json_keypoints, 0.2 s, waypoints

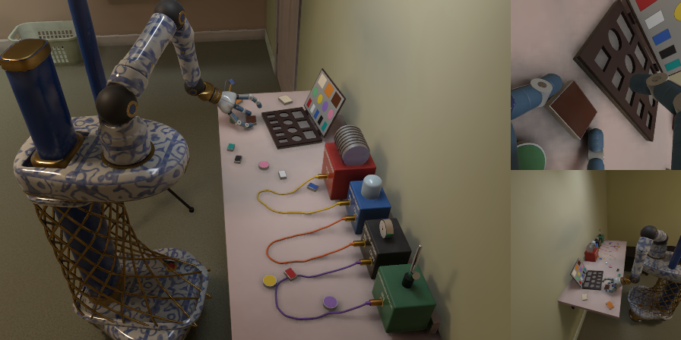R 384 441 36, 83 16 -54, 42 -81 41, 75, tips 0 -45 147, 39 23 147, -39 22 147. Base. Camera 573 -1028 1002, -9 76 -65, 99 12 0
{"arm": {"points": [284.7, 422.0, 100.9, 364.0, 479.6, 17.0, 404.1, 403.2, 55.9], "thumb": [0.0, -45.4, 146.6], "index": [39.3, 22.6, 146.7], "middle": [-39.2, 22.5, 146.7]}, "base": [0.0, 0.0, 0.000]}

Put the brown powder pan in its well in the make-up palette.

{"arm": {"points": [284.7, 421.6, 95.2, 365.2, 476.9, 12.5, 402.8, 405.2, 49.0], "thumb": [0.0, -42.4, 146.6], "index": [35.8, 21.1, 146.7], "middle": [-35.7, 21.0, 146.7]}, "base": [0.4, 0.7, 0.000]}
